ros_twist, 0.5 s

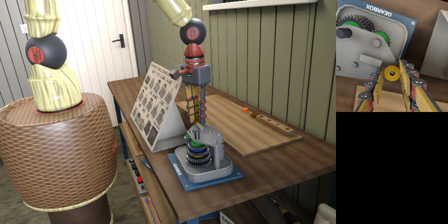R 522 -86 147, 0 0 -100, -55 83 0, 28. Base. Camera 428 -911 494, -1 93 -36, 99 -3 -10

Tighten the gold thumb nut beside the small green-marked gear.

twist: {linear: {x: -0.001, y: 0.001, z: 0.001}, angular: {x: 0.01, y: 0.00, z: 1.99}}
gripper: {position: 0.043}
cmd_vel: {linear: {x: 0.000, y: 0.000}, angular: {z: 0.000}}
